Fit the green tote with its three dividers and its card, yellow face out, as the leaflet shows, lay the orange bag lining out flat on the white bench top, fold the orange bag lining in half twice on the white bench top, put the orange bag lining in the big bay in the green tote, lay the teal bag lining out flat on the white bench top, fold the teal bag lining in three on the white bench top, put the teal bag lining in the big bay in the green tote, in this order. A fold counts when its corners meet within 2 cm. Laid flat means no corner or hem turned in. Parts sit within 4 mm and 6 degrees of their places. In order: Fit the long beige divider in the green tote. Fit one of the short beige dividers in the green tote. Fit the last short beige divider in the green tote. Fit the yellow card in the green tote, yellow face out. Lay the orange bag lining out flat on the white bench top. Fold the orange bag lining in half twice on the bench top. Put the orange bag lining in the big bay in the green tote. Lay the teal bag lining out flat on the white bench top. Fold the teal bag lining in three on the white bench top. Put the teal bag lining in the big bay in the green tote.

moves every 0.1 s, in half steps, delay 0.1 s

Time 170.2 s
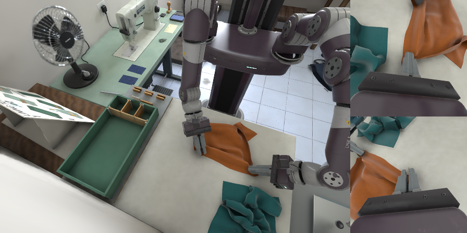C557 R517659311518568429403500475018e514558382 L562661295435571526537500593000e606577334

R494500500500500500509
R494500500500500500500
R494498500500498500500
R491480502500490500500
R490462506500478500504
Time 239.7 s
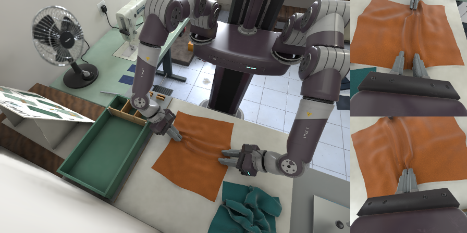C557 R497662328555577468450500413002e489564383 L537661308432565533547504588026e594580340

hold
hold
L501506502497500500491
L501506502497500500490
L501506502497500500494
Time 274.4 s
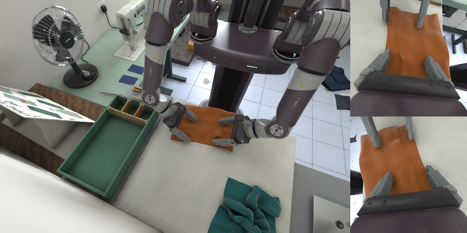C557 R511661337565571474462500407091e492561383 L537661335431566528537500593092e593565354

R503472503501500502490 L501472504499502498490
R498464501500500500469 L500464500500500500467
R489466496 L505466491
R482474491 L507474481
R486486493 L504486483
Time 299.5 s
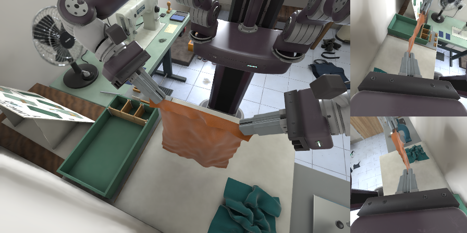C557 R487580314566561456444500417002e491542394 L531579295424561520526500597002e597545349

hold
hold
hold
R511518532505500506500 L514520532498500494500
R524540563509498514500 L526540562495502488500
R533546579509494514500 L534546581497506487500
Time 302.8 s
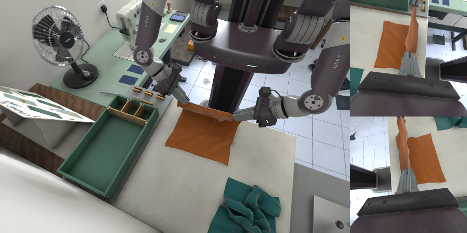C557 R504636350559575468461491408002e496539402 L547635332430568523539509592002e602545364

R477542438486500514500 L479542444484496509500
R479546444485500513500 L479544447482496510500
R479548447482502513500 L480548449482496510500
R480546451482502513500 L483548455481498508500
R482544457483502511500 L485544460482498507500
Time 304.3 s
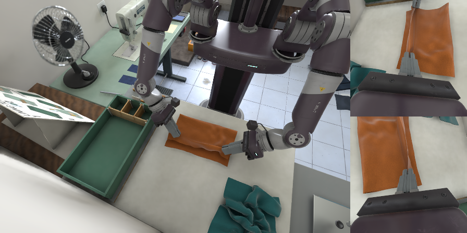C557 R495656329546575452464466413002e492556390 L539654311422563505533534588002e598565351

L500498500
hold
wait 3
R504508507504500499500 L504508507504500499500
R507516515507500496500 L507516515510500497500
R508520519516500494500 L510520518518500493500
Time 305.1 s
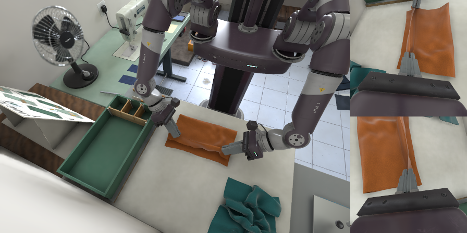C557 R495657329546576454464468412002e491558389 L539656312422563506533532589002e598566351

R508518519524500491500 L510518518524500491500
R509518516531500487500 L509518516529500488500
R506522513534500487500 L505516512532500486500
R502512509525500492500 L504510507522500489500
L502504506
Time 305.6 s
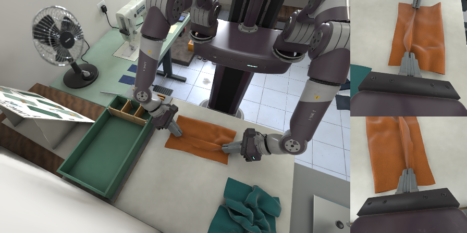C557 R497661333554579472462492408002e490562385 L540660315429567522535507593002e596569346

hold
hold
R501504502504498499511 L500504503503500500511
R503504500506498498500 L500504500504500499500
R500504497 L499504498504500499500
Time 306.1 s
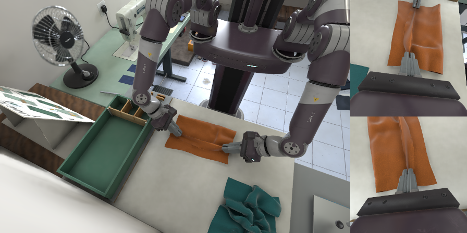C557 R497661333555580475463496407013e490563384 L541660316429566523535504594013e596570345

R499504496502500499500 L497502497
R500504494 L498502494502500499500
R500506494503500500506 L499502496502500499506
L497502497502500499500
R500506497500500500507 L497502497502500499507
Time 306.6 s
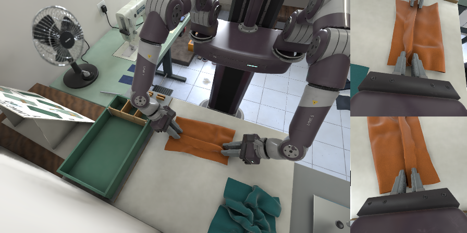C557 R496661332556580477463499407019e489564384 L540661315430566525535502594019e595571344

R499506496500500500500 L498502494
R499506493500500500508 L498502494499500498507
R499508493 L496504493
R499508493500500500506 L496504493498500501506
R498508491 L496504493
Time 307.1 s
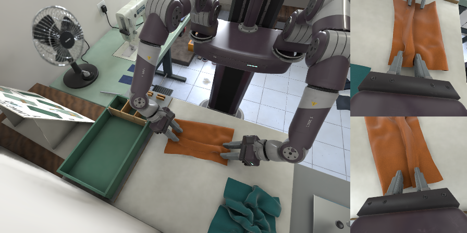C557 R496661331556579477463499407039e489565383 L540661313430567526535501594039e595573343

R498508491 L496504493
R499508493501502502500 L496504493
hold
hold
L499504498
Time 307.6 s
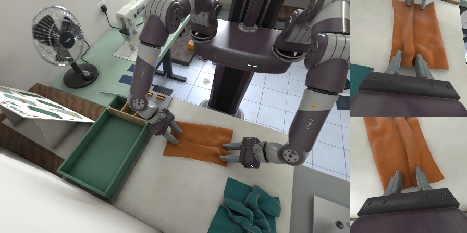C557 R495661329556580476462498407039e489566382 L539661312430566526535501593039e595573342

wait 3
R502506499500500500500
R502506499498500501500
hold
hold
R501506502500500500500
hold
hold
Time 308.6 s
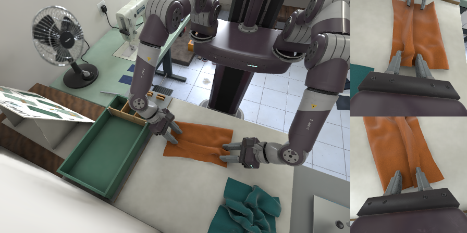C557 R495661329555579475463497407039e489566383 L539661312430566526535501594039e595574342

R503506500498500501500
R503506500497500503507 L500504500499500498507
R502506499 L499504498
R502506499500500500508 L499504498499500498507
R500506497 L497504497
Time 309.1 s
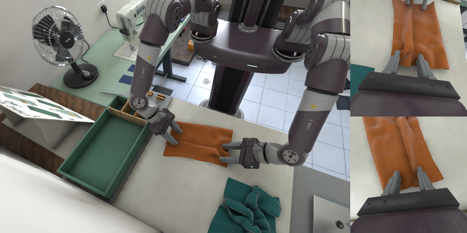C557 R495661329555580474463496407053e489565383 L539661311430566526535501594053e595574342

R500506497500500500506 L499504496497500500506
R499506493 L498504494
R499506493 L496504493
R498506491498500501497 L496504493
R499506493 L498504494
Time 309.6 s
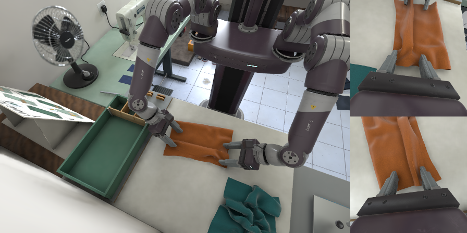C557 R495662328555579475463497407059e489567382 L539661310430567526536501593059e595574342

L497504497
hold
hold
hold
R500506497497500503503
hold
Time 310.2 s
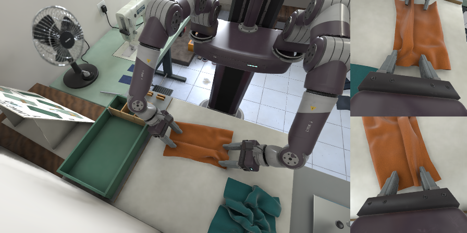C557 R494662327555580475463497407060e489567382 L538661309430567526536501593059e594575342

R502506499498500501497
hold
hold
hold
R502506499497500503508 L499504498500500500504
R500506497498500501514 L499504498500500500508
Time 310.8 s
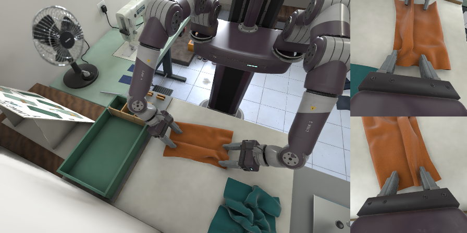C557 R494662327555580476463498407058e489567382 L538661309430567526536501593059e594575341

R502506496 L499504498
R502506496497500500506 L499504498497498500504
R499506493 L497504497
R499506493 L497504497
R499506493 L496504495
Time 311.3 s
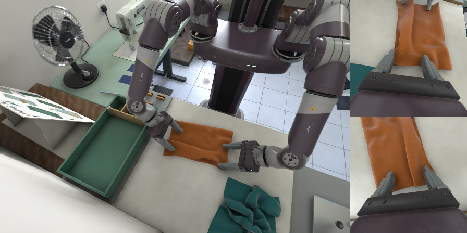C557 R494662326556579476463498407077e489569381 L538661308430567526535501594071e594575341

R499506493
hold
hold
hold
R500506497497500503505
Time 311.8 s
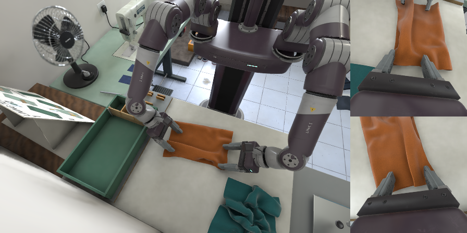C557 R494662325556579476463498407077e489569381 L538661308430567526535501594071e594575341

R499506496498500501510
R500506497498500501500
R500506497497500503504
R499506493
R499506493
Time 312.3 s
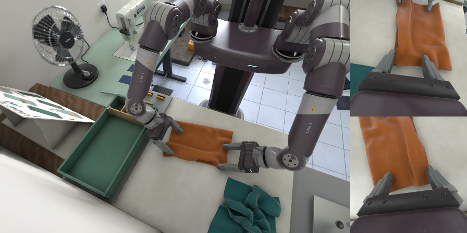C557 R493662324555580476463498407092e489569381 L538661308430566526535501594071e594575341

hold
R499506496
R499506496
hold
hold
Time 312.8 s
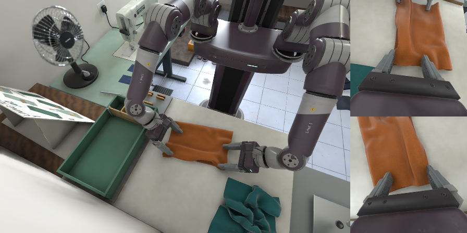C557 R493662323556580476463499407092e489570380 L538661308430567526535501594071e594575341

hold
R501484502498502501493 L500486500500500500497
R506464508500504500490 L500466503500498500490
R514442522502508499490 L502444506500494500500
R520436536502512499479 L507438512500492500500
R513456528 L507458512500494500500
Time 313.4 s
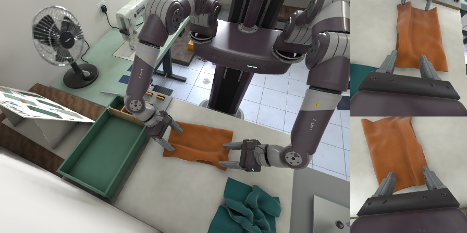C557 R494654326555580475458500409062e491559385 L538653308429567524532500595061e595567344

R506484510 L502484506
hold
L499502498500500500500
hold
R502496506
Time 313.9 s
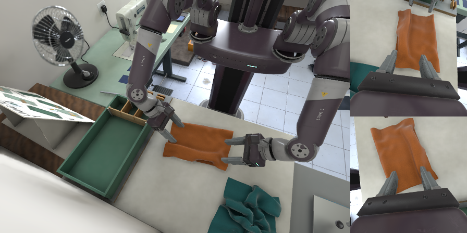C557 R496651328554580474456500410061e492557386 L538650309429567523530500595061e596565345

hold
hold
R510506515494530502476 L505506537496504501476
R519510531490560506460 L509512573490506503460
R520512549489574509460 L512512595487508506468
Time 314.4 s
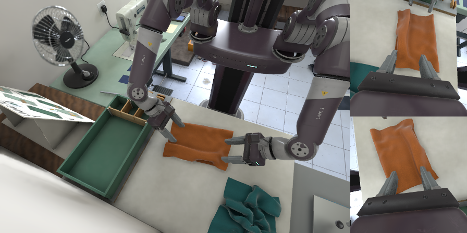C557 R497652329549579464444498417046e494551390 L539651314429567522532502595031e596562349

R517514551491572508470 L512514592488508505480
R510526543492562506500 L509522576491506502500
R509534532495548507500 L505530556493506501500
R504532517498528504500 L503528531496504501500
R501524507 L502522512
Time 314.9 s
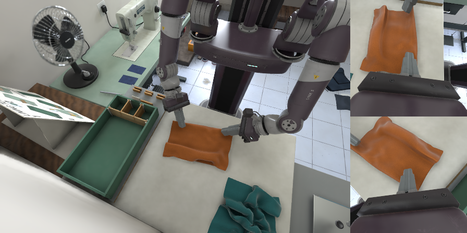C557 R501658340518578440410488458000e504550400 L541657333428567520537512592000e596561356

R500520503 L501520502
R501518502 L501518502
R501510502 L501510502
R501504502
hold
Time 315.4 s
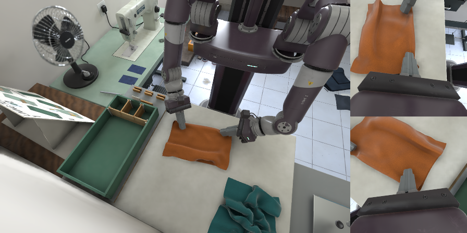C557 R501662340516578439409488460000e504553399 L541661333428566520537513592000e596563355

hold
R501504502 L501502502
R501506502 L501504502
hold
hold
R487506485502494499500 L488504529502490499500
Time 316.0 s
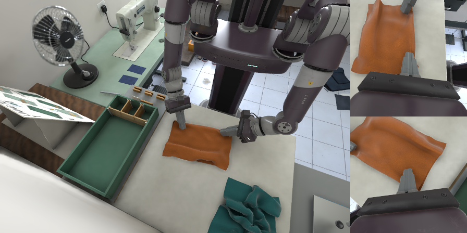C557 R501662340516578439409488460000e504553399 L541661333427566520537513592000e596564355

R474506467502490499500e478516480 L477504556500478497500
R470506455500488500500e477520475 L466504568499472498500
R476506452498488501500e478524471 L459504566499472498500
R483506446497488500500e483524467 L451504557502474499500
R492506441497486500500e486526465 L446504551502472499500
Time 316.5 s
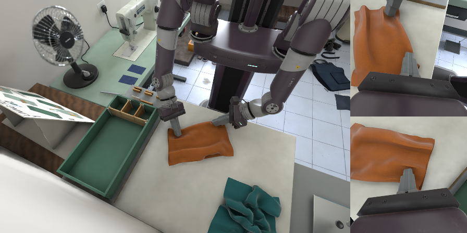C557 R495662330523577441414488450000e498557392 L532661348425567503515513598000e591559369

R503506438496486498500e490526464 L438504542501472502500
R512506437496486498500e497532466 L435504534501472502500e482508531
R524506438495486497500 L430504522501470502500
R529506441495486497500 L431504514501470502500
R523506462 L455504509501482502500
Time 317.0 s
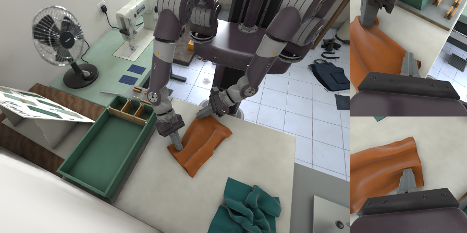C557 R498662314533574442421488440000e498563384 L515661355426565483489512599000e583562383

hold
hold
L501504502
hold
R500506497500496500500 L500504503
R494506500501484502500 L495502504502498499500
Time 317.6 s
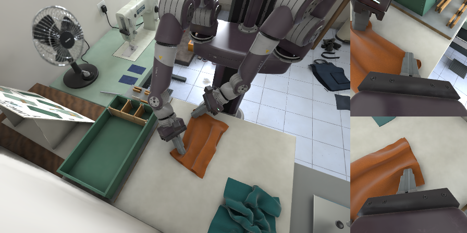C557 R499662313534574442422488439000e498564383 L513661355426565482486512598000e583563385

R485506504504472505500 L492502506
R476506509506466508500
R475506511506466508500
R484506509504478505500e485514492 Le507506505
hold
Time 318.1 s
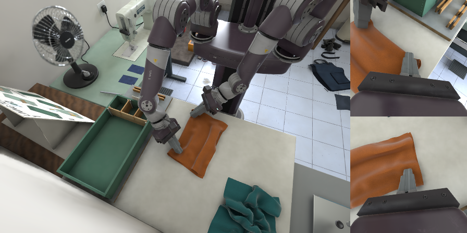C557 R495662314545577454440488421000e493567381 L512661356427565481485512598000e583563386

hold
R498506501
R497506503501496502500 L500502506
R488508507502484506500 L493504511502498499500
R479512510504472507500 L492504509
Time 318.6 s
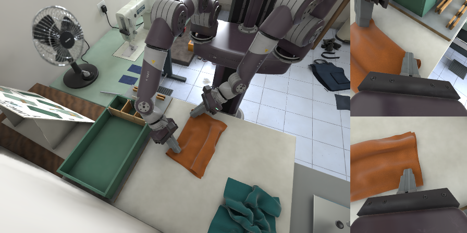C557 R495662315546577457443488418000e492568381 L511661356427565481485511598000e583564386

R481512508502478506500
R490512506503492503500
hold
hold
R500486506e500504497 L504480499502502499500e499476496
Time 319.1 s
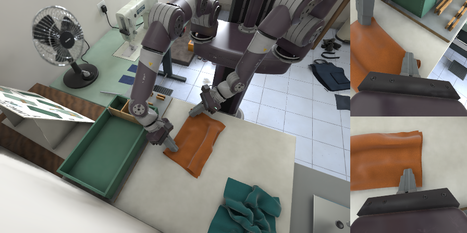C557 R492662316549579463454488412000e490570380 L510661356427565481484511598000e583564387

R502464512503500503500 L508456491504506499500
R508454522506500500500e507452512 L517448465507518499500e506468492
R515460537510502497500 L536460441513532500500
R518470543513502494500 L548470423516542500500
R519478547515502493528 L551480418519546497528
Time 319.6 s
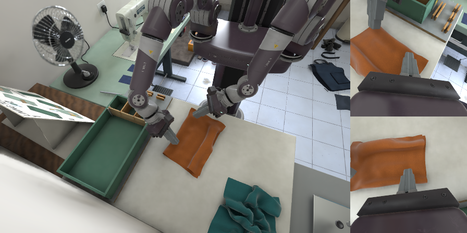C557 R494653323550580468452494412000e492560384 L516651346425566501505504600000e586556374

R520484549510502494500 L546486412513546497500
R523488552505502496540 L543496411504548499540
R524494553502500499528 L537504411500548500528
R523500552502500499500 L533508412500546500500
R516502534 L522506439500530500500
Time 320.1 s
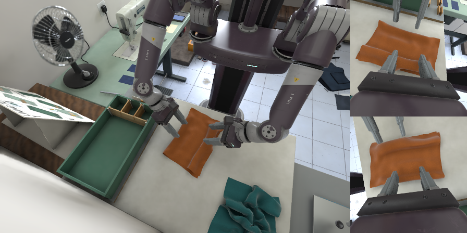C557 R500651335552580470451499413056e494552390 L527650322434566536547498588056e587566348

L511504475500512500500
R502498506
Le496490495
hold
hold
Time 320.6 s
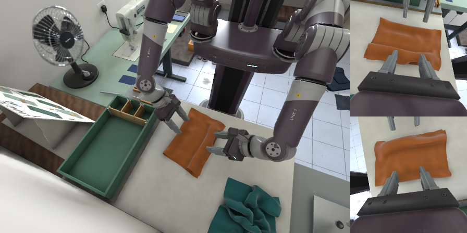C557 R501651337552580471451500413056e494551391 L528651319436566540551498586056e587569345

R501514502500502500500 L497512500497502503500
R504526502498502501500 L496526501494504502500
R505530503 L496534501494504502500
R504528502 L494532500494504502500
R503518503498500501500 L497520500
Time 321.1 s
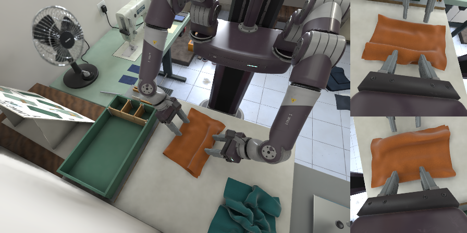C557 R501657337552580470450499413056e494555389 L527657318437567539554502584056e586574344

hold
hold
hold
hold
hold
R501508502 L500506503
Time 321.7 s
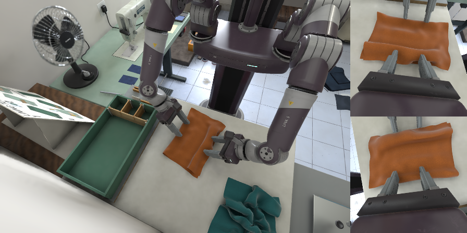C557 R501658337551580469450499413056e494556389 L527658318436567539554503584056e586575343

R501516502 L500512503
R501520502 L500516503
R501518502 L500514500
R501512502
L501508502
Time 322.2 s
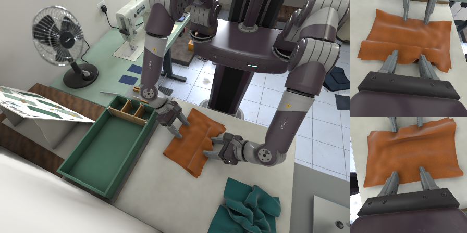C557 R501662337551580469450499413056e493559387 L526661318436567539554503584056e586577343

hold
hold
hold
R500506500498500501492 L500506500497500500492
R500506500500500500490 L499506498497500500490
R497506497500500500490 L497506497497500500490
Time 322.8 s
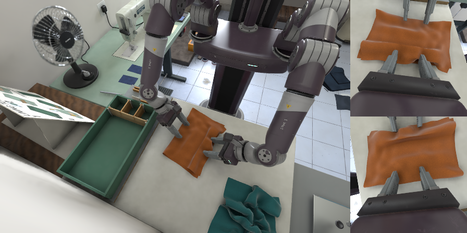C557 R501662337552580469450499413046e492559387 L526661318436566539554503584046e586578343

R496506493500500503490 L496506495497500500490
R496506493500500503490 L495506494497500500490
R496506493498500501490 L494506492499500498490
R495506491 L494506492
R497506490500502500497 L495506491497500500497
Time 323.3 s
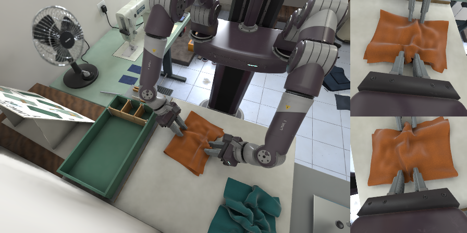C557 R500662335552580469450499413027e492560387 L525661317436567539554503584027e585579342

R496506493 L496506493
R498506494500500503500 L496506495
hold
hold
hold
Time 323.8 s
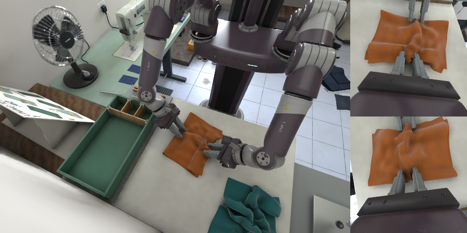C557 R500662334551580469450499413024e492560386 L524661315436567538555504584024e585580342

L500506500500498500503
L500506500496498495500
L498506501491500486500
R499506498500500500494 L498506501489500481490
L497506500488498479490
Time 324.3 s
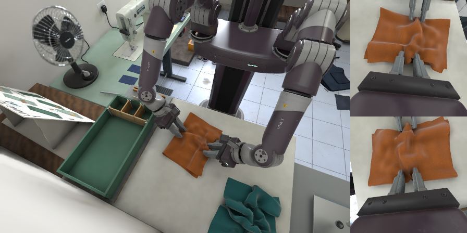C557 R500662334552580470450499413019e492561386 L524661315441573535554504584021e583577343

R499506496500500500493 L496506498489498481490
R499506496 L497504497491500484500
R498506494500502503495 L497504497494500490496
R498506494 L496504495
R498506494498500501495 L496502495500500497500
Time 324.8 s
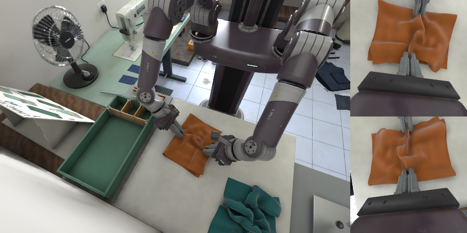C557 R499662333551580469450499414006e492561386 L523661314449581530554503584006e580574345

R498504494 L498502494
R498504494
R499502498 L499500498
R500502500 L500500500
L501500502500500500495
